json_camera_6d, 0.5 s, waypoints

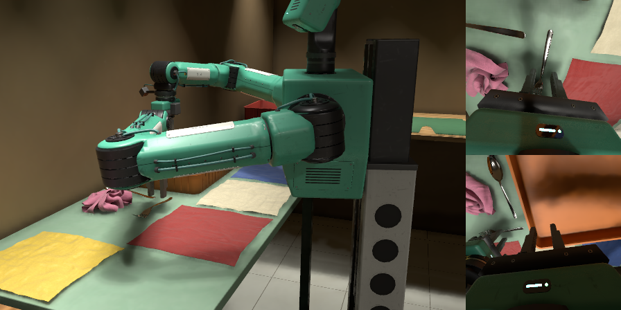R -214 -59 1479, 0 97 25, 37 -23 90, 29. L -221 110 1323, 0 97 26, 92 10 -37, 31. Base. Camera 489, -1 -97 -26
{"right": {"position": [-0.214, -0.059, 1.479], "rotation": [-0.929, -0.088, 0.358, 0.369, -0.233, 0.900], "gripper": 0.029}, "left": {"position": [-0.221, 0.110, 1.323], "rotation": [0.383, -0.240, 0.892, 0.924, 0.098, -0.371], "gripper": 0.031}, "base": [0.000, 0.000, 0.000]}

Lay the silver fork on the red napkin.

{"right": {"position": [-0.214, -0.059, 1.479], "rotation": [-0.929, -0.088, 0.358, 0.369, -0.233, 0.900], "gripper": 0.029}, "left": {"position": [-0.221, 0.145, 1.331], "rotation": [0.384, -0.237, 0.893, 0.924, 0.094, -0.372], "gripper": 0.031}, "base": [0.000, 0.000, 0.000]}
